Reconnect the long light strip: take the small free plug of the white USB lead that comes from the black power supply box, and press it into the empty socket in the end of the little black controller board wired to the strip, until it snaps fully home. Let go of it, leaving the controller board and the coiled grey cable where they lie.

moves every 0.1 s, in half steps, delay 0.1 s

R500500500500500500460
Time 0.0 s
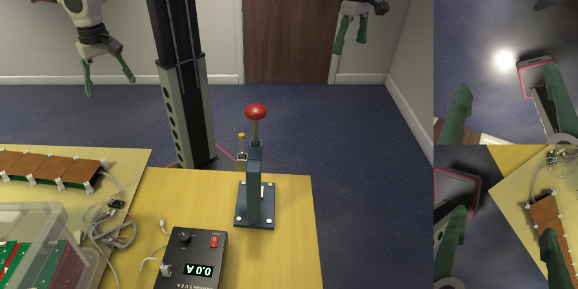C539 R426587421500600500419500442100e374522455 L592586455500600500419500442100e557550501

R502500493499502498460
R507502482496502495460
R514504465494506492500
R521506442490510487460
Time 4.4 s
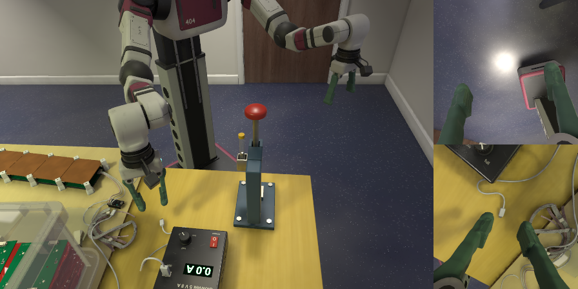C539 R455634359503599488404500473035e443584426 L592629455500600500419500442100e557592501

R500536500e500540500 L500536500e500538500
R500530500e499538498 L500530500e502538499
R500520500e497530500 L500520500e502530499
R498510501 L500510500
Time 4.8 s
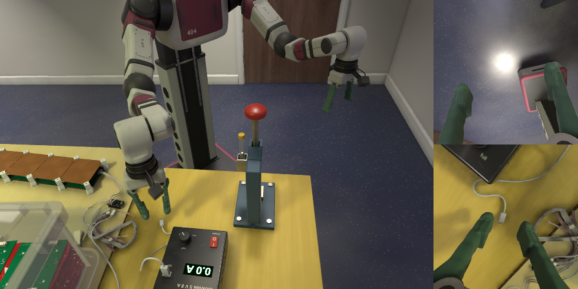C539 R455641358503599488404500473035e442592426 L592636455500600500419500442100e557599501

hold
hold
hold
hold
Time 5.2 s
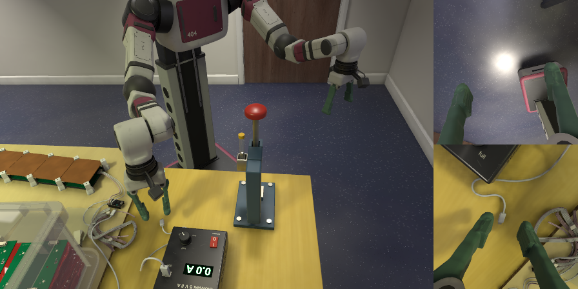C539 R454641359503599488404500473035e442593426 L592636455500600500419500442100e557600501

R503518500500502500491
R504536499500504500500
R504544499500504500500
R506544498500504500500
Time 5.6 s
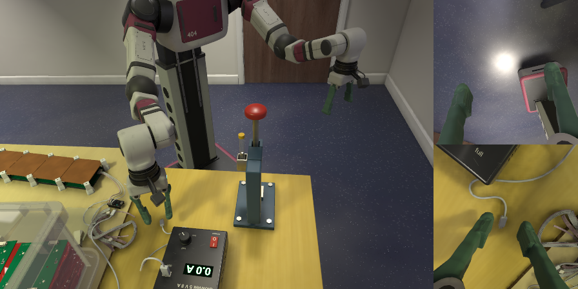C539 R455648359503599489403500476032e445593426 L592636455500600500419500442100e557600501

R504538499
R502528499
R500516500
R500508500
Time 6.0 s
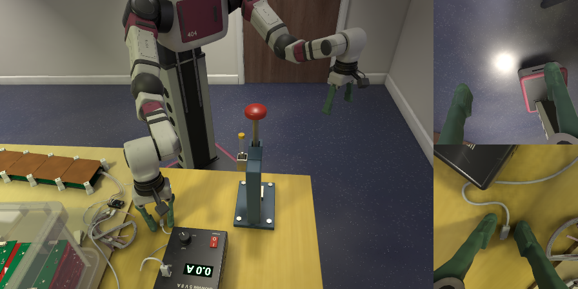C539 R455653359503599488403500477026e448591426 L592636455500600500419500442100e557600501

hold
hold
R500508500500500500490
R500508500500500500490
R500508500500500500490
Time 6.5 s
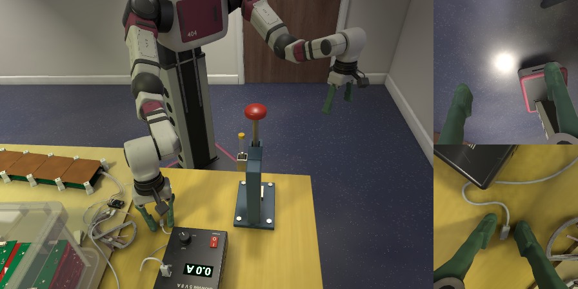C539 R455653359503599488403500477026e448591426 L592636455500600500419500442100e557600501

hold
hold
R499508498500500500480 L499500498
hold
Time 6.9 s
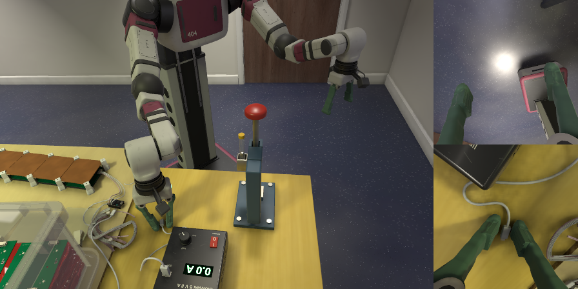C539 R456653359503599488403500476013e448592426 L593636455500600500419500442100e557600501

hold
hold
hold
hold
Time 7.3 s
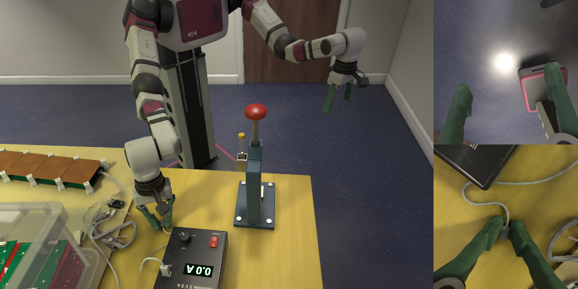C539 R456653359503599488403500476010e448592426 L592636455500600500419500442100e557600501

hold
R497488500
R497472500
R492460509498490501500
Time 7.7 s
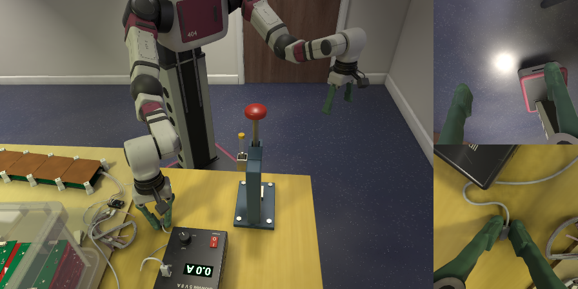C539 R455651358503599488403500477010e446593426 L592636454500600500419500442100e557600501

R486458521497478502500
R474472535494464505500
R466488545492452506500
R462496549492446506500
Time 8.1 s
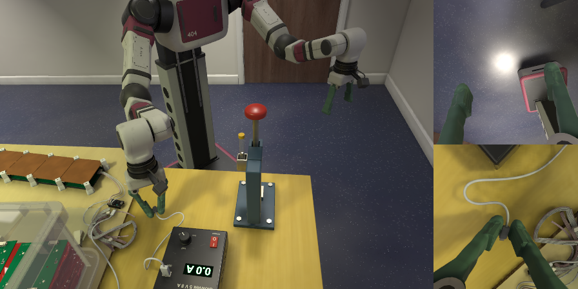C539 R450644365503598483412494453010e432604432 L592636455500600500419500442100e557600501

R462496549492444506500
R462494549492444506500
R462494549492446506500
R462496549492446506500
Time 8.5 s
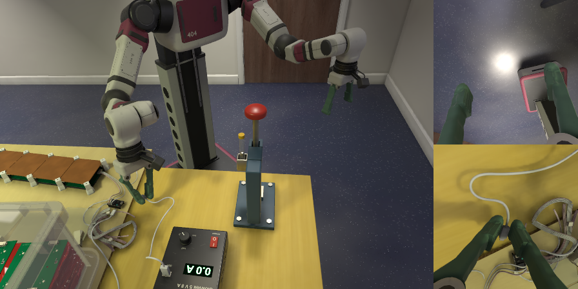C539 R442643375506597478439486422010e413608441 L592636455500600500419500442100e557600501

R463496548490446507500 L500500500
R463494548490446507500
R463494548492444506500
R463496548492444506500
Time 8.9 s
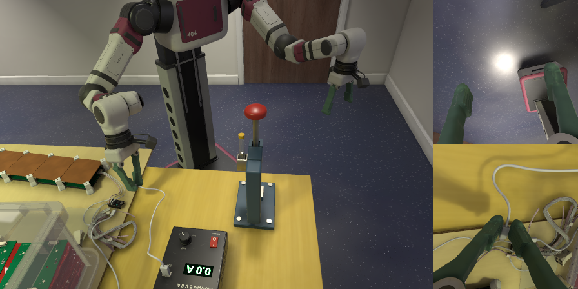C539 R433642386511596474476477406010e392603450 L592636455500600500419500442100e557600501

R467496542492448506500
R478498524495464504500
R491502502500482500500
R503508478503500498500
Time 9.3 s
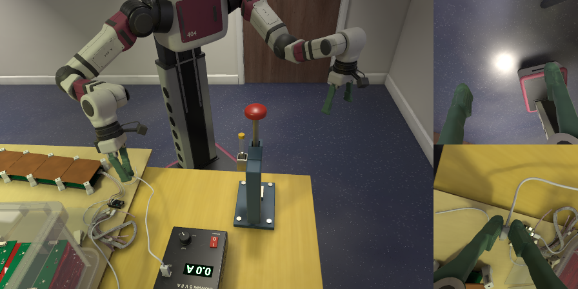C539 R428642391516595474504473404010e381593455 L592636455500600500419500442100e557600501

R512510459506514495500
R518510454509520496500
R518510454508520497500
R516510455505520496500
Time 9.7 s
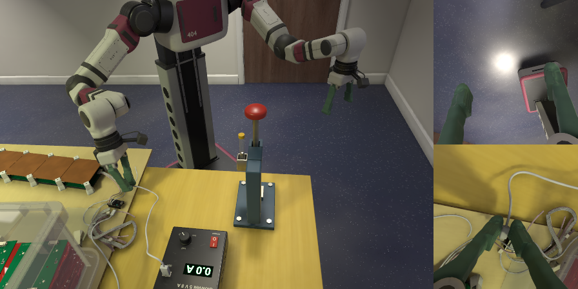C539 R432644382516596478491479403010e393600448 L592636455500600500419500442100e557600501

R518508457505520496500
R516506461506518498500
R513506470506516498500
R508504484
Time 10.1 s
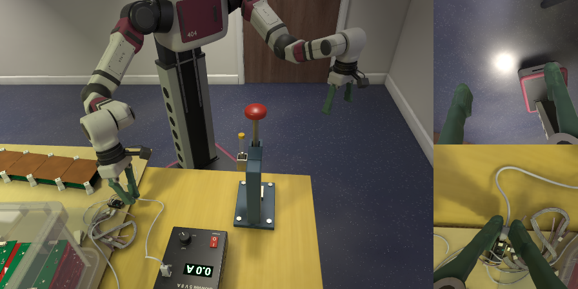C539 R435646373516597481477485404010e404604441 L592636455500600500419500442100e557600501

hold
hold
hold
R494506502499496496500
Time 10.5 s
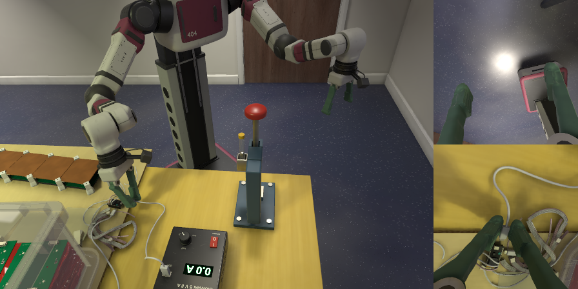C539 R436646373516597480476484404010e405604441 L592636455500600500419500442100e557600501

R490512503500494493500
R486512505500494493500
R486508505
R492504503499498498500
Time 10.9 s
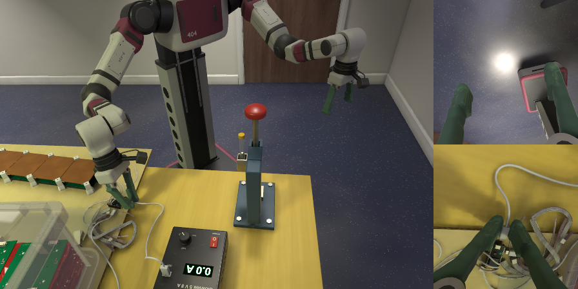C539 R433649373521596481479485403010e401603443 L592636455500600500419500442100e557600501

R498500501
hold
hold
R497500500
R496500501
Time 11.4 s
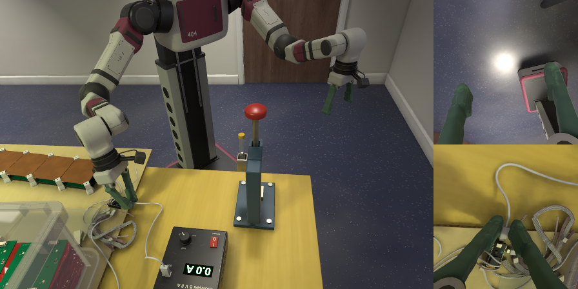C539 R433649374521596480480485403010e401603443 L592636455500600500419500442100e557600501

R497500502
R497500502
R497500502
R497498502
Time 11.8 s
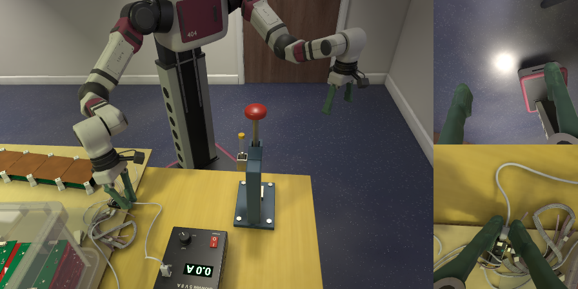C539 R432649374521596480480485403010e400602443 L592636455500600500419500442100e557600501

R497498502
R497496502
R497496502499500498500
R498496504500500500500
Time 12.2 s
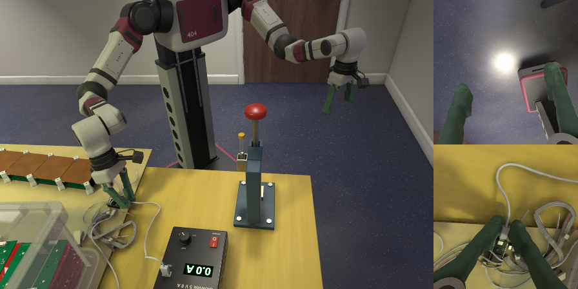C539 R431648374521596480480484403010e398602444 L592636455500600500419500442100e557600501

R498498504501500504500
R498500504500500507500
R500500503503500510500
R500500503504500512500
